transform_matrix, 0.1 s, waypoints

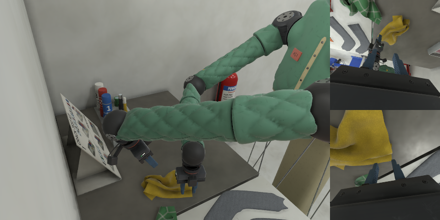R 680 223 39, 0 0 -100, -100 4 0, 37. L 839 239 256, -47 -17 -87, 34 -94 0, 45. Base. Camera 915 818 838, -17 -82 -55, -98 18 3
right matrix: -0.038 -0.999 -0.003 0.680 -0.999 0.038 -0.004 0.223 0.004 0.002 -1.000 0.039; gripper: 0.037
left matrix: 0.818 0.337 -0.467 0.839 0.292 -0.942 -0.169 0.239 -0.496 0.002 -0.868 0.256; gripper: 0.045
base: 0.000 0.000 0.000

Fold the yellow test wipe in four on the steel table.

right matrix: -0.038 -0.999 -0.003 0.680 -0.999 0.038 -0.005 0.222 0.005 0.002 -1.000 0.028
left matrix: 0.823 0.336 -0.458 0.839 0.294 -0.942 -0.163 0.239 -0.486 -0.001 -0.874 0.256
